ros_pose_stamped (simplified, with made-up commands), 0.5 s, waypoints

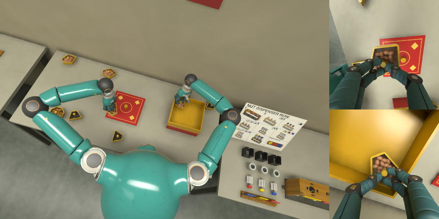R 548 -164 106, -4 3 -100, -35 94 4, 3, tips 0 -11 145, 12 14 147, -12 4 144. L 395 250 172, 1 -1 -100, 96 -27 1, 2, tips 0 11 145, 12 -12 147, -12 -4 144. Base. Camera -77 30 1208, 44 -8 -89, 11 -98 14
right_pose: {position: {x: 0.5476, y: -0.1642, z: 0.1062}, orientation: {x: 0.179, y: -0.984, z: -0.019, w: 0.016}}
right_gripper: {position: 0.0028}
right_thumb: {thumb_x: 0.0000, thumb_y: -0.0114, thumb_z: 0.1453}
right_index: {index_x: 0.0115, index_y: 0.0136, index_z: 0.1473}
right_middle: {middle_x: -0.0115, middle_y: 0.0035, middle_z: 0.1437}
left_pose: {position: {x: 0.3952, y: 0.2504, z: 0.1718}, orientation: {x: 0.796, y: 0.606, z: 0.002, w: 0.006}}
left_gripper: {position: 0.0019}
left_thumb: {thumb_x: 0.0000, thumb_y: 0.0109, thumb_z: 0.1452}
left_index: {index_x: 0.0115, index_y: -0.0123, index_z: 0.1469}
left_middle: {middle_x: -0.0115, middle_y: -0.0038, middle_z: 0.1439}
base: {forward: 0.0000, left: 0.0000, turn_left: 0.000}

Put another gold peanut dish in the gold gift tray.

right_pose: {position: {x: 0.5495, y: -0.1687, z: 0.1261}, orientation: {x: 0.187, y: -0.982, z: -0.019, w: 0.018}}
right_gripper: {position: 0.0259}
right_thumb: {thumb_x: 0.0000, thumb_y: -0.0226, thumb_z: 0.1451}
right_index: {index_x: 0.0115, index_y: 0.0220, index_z: 0.1472}
right_middle: {middle_x: -0.0115, middle_y: 0.0181, middle_z: 0.1456}
left_pose: {position: {x: 0.4024, y: 0.1660, z: 0.1719}, orientation: {x: 0.691, y: 0.723, z: -0.002, w: 0.003}}
left_gripper: {position: 0.0000}
left_thumb: {thumb_x: 0.0000, thumb_y: 0.0041, thumb_z: 0.1423}
left_index: {index_x: 0.0115, index_y: -0.0024, index_z: 0.1430}
left_middle: {middle_x: -0.0115, middle_y: -0.0034, middle_z: 0.1439}
base: {forward: 0.0001, left: 0.0002, turn_left: 0.000}
